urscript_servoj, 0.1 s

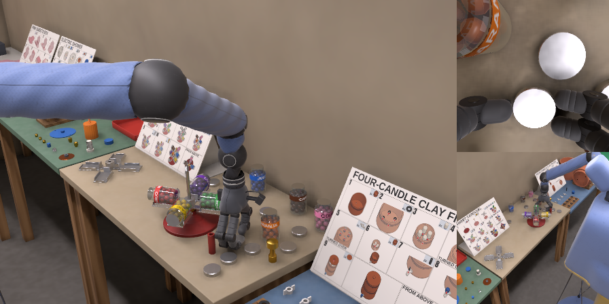R joints 96 51 -123 94 -61 1 -79, 760 -445 8, 0 -1 -100, -86 -51 0, 40, tips 0 -32 158, 15 31 160, -15 30 160. Torso joints 751. Base. Camera -6 -1582 899, 50 76 -41, 82 -57 -5
servoj([1.6761, 0.8928, -2.1541, 1.6384, -1.0692, 0.0176, -1.3722])
rq_move(188)
set_thumb([0.000, -0.032, 0.158])
set_index([0.015, 0.031, 0.160])
set_middle([-0.015, 0.030, 0.160])
set_torso([0.751])
set_base([0.000, 0.000, 0.0000])

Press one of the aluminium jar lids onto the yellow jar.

rq_move(205)
set_thumb([0.000, -0.027, 0.158])
set_index([0.015, 0.025, 0.160])
set_middle([-0.015, 0.025, 0.160])
set_base([0.000, 0.000, -0.0001])
